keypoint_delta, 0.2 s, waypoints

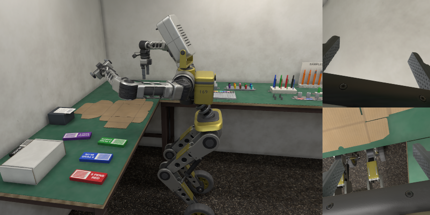R -121 453 1705, 0 100 0, 17 0 99, 110. L -402 347 1522, -48 3 87, -71 57 -42, 110. Base. Camera 1432, -1 38 92, 100 3 0

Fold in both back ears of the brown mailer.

R500500500 L489526515498459514540527505 B500500500
